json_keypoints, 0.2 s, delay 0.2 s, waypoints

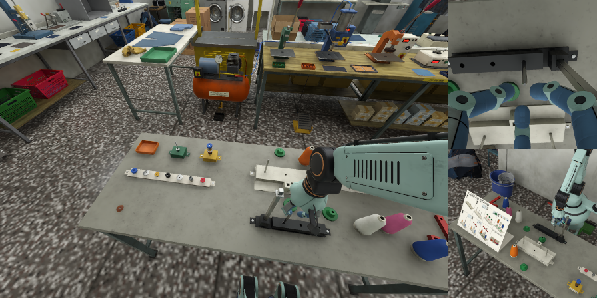R 282 27 957, 1 0 -100, 54 84 1, 21, tips 0 -19 147, 16 9 146, -16 9 146. Base. Camera 51 222 1483, 65 10 -76, 15 -99 0
{"arm": {"points": [281.0, 27.3, 1077.2, 271.4, 10.0, 957.1, 293.5, 44.4, 957.3], "thumb": [0.0, -18.6, 146.6], "index": [16.0, 8.9, 146.2], "middle": [-16.1, 9.1, 146.2]}, "base": [0.0, 0.0, 0.000]}

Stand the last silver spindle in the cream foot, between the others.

{"arm": {"points": [277.2, 29.3, 1067.5, 267.9, 11.3, 947.4, 288.4, 47.0, 947.5], "thumb": [0.0, -17.4, 146.5], "index": [15.8, 8.6, 146.2], "middle": [-15.9, 8.5, 146.2]}, "base": [-0.1, 0.1, 0.000]}
